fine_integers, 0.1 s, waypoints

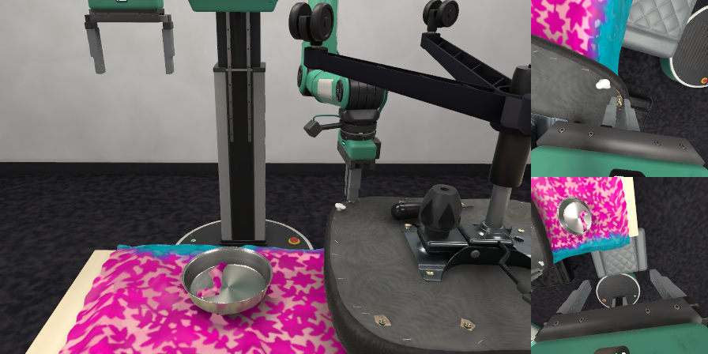R 645 -133 347, 0 0 -100, 0 -100 0, 110. L 620 270 92, 0 0 -100, -100 -7 0, 11. Camera 1384 100 465, -91 -1 -41, -1 100 0
64526,-13303,34661,31407,2,-39,11000,61991,26985,9213,22954,-21449,-80,1149

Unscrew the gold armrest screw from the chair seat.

64463,-13286,34704,31407,3,-15,11000,62099,26948,9713,28823,-12639,63,851
